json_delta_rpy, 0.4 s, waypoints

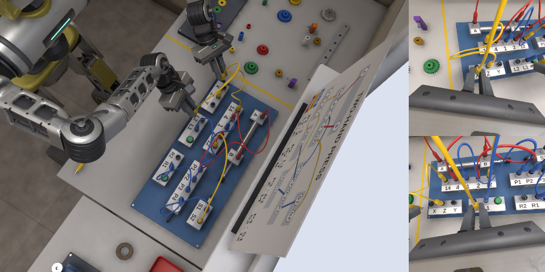R 467 73 107, 59 3 -81, 12 -99 5, 11. L 478 232 101, 59 -22 -78, -36 -93 -1, 11. Base. Camera 649 -335 1163, -10 32 -94, 86 50 8

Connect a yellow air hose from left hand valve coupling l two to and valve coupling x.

{"right": {"position": {"x": 24.2, "y": 10.7, "z": -13.8}, "rotation": {"roll": 3.2, "pitch": -3.2, "yaw": -3.0}, "grip": 0.00}, "left": {"position": {"x": 15.3, "y": -6.8, "z": -10.3}, "rotation": {"roll": -0.8, "pitch": -0.8, "yaw": 0.6}, "grip": 0.00}, "base": {"forward": -0.1, "left": 0.0, "turn_left": 0.0}}
